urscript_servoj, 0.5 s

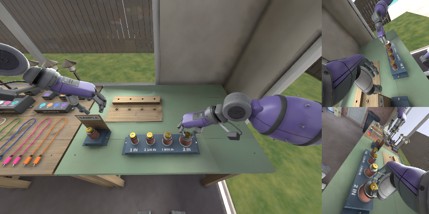R joints 83 63 -80 124 81 -48 -19, 380 -120 96, 0 0 -100, 27 96 0, 15, tips 12 31 124, 23 63 125, 5 60 124, -10 43 56. L joints 81 77 -53 114 108 -69 -39, 416 253 218, 0 1 -100, -34 94 1, 31, tips 15 -24 125, 24 -70 125, 6 -70 125, -10 -41 66. Torso joints 461. Base. Head 0 48. Camera 152 -1 527, 67 0 -74, 0 -100 0
servoj([1.4453, 1.1076, -1.3890, 2.1653, 1.4177, -0.8418, -0.3268]) # right
rq_move(214) # right
set_thumb([0.012, 0.031, 0.124]) # right
set_index([0.023, 0.063, 0.125]) # right
set_middle([0.005, 0.060, 0.124]) # right
set_ring([-0.010, 0.043, 0.056]) # right
servoj([1.4061, 1.3463, -0.9220, 1.9852, 1.8925, -1.2018, -0.6772]) # left
rq_move(172) # left
set_thumb([0.015, -0.024, 0.125]) # left
set_index([0.024, -0.070, 0.125]) # left
set_middle([0.006, -0.070, 0.125]) # left
set_ring([-0.010, -0.041, 0.066]) # left
set_torso([0.461])
set_base([0.000, 0.000, 0.0000])
set_head([-0.0009, 0.8371])

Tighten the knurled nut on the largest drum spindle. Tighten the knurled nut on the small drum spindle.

servoj([1.4169, 1.1312, -1.3836, 2.2291, 1.2465, -0.8192, -0.0767]) # right
rq_move(255) # right
set_thumb([0.021, 0.056, 0.114]) # right
set_index([0.021, 0.050, 0.120]) # right
set_middle([0.005, 0.051, 0.120]) # right
set_ring([-0.011, 0.043, 0.056]) # right
servoj([1.4074, 1.3446, -0.9221, 1.9869, 1.8901, -1.2025, -0.6735]) # left
set_thumb([0.015, -0.023, 0.125]) # left
set_index([0.024, -0.069, 0.125]) # left
set_base([0.000, 0.000, -0.0001])
